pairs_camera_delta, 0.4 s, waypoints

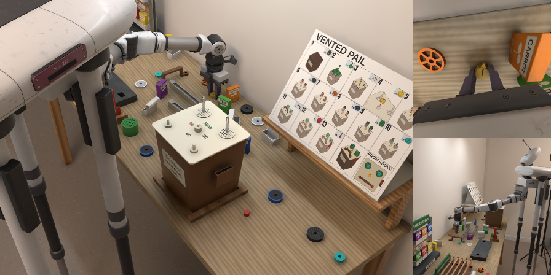R 29 -173 1895, -1 76 65, 67 49 -55, 29. Base. Camera 1117, 1 -76 -65

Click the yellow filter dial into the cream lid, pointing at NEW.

position x=+1 y=-50 z=-47 grip=-29
